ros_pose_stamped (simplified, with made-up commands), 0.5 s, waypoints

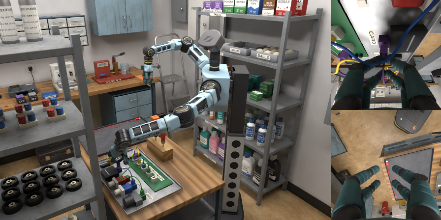R 519 -181 290, 8 4 -100, -44 90 0, 26, tips 18 -21 131, 19 21 131, -19 21 131, -19 -21 131. L 553 511 91, 38 -43 -82, 76 65 1, 1, tips 18 3 131, 19 -13 131, -19 -6 131, -19 6 131. Base. Camera 109 1639 884, 14 -90 -40, -99 -14 -2
right_pose: {position: {x: 0.5190, y: -0.1815, z: 0.2905}, orientation: {x: -0.228, y: 0.973, z: 0.011, w: 0.042}}
right_gripper: {position: 0.0255}
right_thumb: {thumb_x: 0.0185, thumb_y: -0.0207, thumb_z: 0.1308}
right_index: {index_x: 0.0186, index_y: 0.0210, index_z: 0.1311}
right_middle: {middle_x: -0.0186, middle_y: 0.0207, middle_z: 0.1313}
right_ring: {ring_x: -0.0186, ring_y: -0.0206, ring_z: 0.1310}
left_pose: {position: {x: 0.5533, y: 0.5108, z: 0.0911}, orientation: {x: 0.398, y: 0.866, z: -0.121, w: 0.276}}
left_gripper: {position: 0.0006}
left_thumb: {thumb_x: 0.0181, thumb_y: 0.0035, thumb_z: 0.1308}
left_index: {index_x: 0.0186, index_y: -0.0134, index_z: 0.1310}
left_middle: {middle_x: -0.0186, middle_y: -0.0060, middle_z: 0.1315}
left_ring: {ring_x: -0.0186, ring_y: 0.0056, ring_z: 0.1313}
base: {forward: 0.0000, left: 0.0000, turn_left: 0.000}

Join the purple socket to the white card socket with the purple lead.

right_pose: {position: {x: 0.5205, y: -0.1814, z: 0.2897}, orientation: {x: -0.228, y: 0.973, z: 0.011, w: 0.041}}
right_gripper: {position: 0.0256}
right_index: {index_x: 0.0186, index_y: 0.0213, index_z: 0.1312}
right_middle: {middle_x: -0.0186, middle_y: 0.0211, middle_z: 0.1313}
right_ring: {ring_x: -0.0186, ring_y: -0.0206, ring_z: 0.1312}
left_pose: {position: {x: 0.5546, y: 0.5086, z: 0.0721}, orientation: {x: 0.399, y: 0.866, z: -0.122, w: 0.276}}
left_gripper: {position: 0.0000}
left_thumb: {thumb_x: 0.0188, thumb_y: -0.0075, thumb_z: 0.1257}
left_index: {index_x: 0.0186, index_y: 0.0058, index_z: 0.1229}
left_middle: {middle_x: -0.0186, middle_y: 0.0119, middle_z: 0.1219}
left_ring: {ring_x: -0.0186, ring_y: -0.0121, ring_z: 0.1218}
base: {forward: 0.0000, left: -0.0001, turn_left: 0.000}
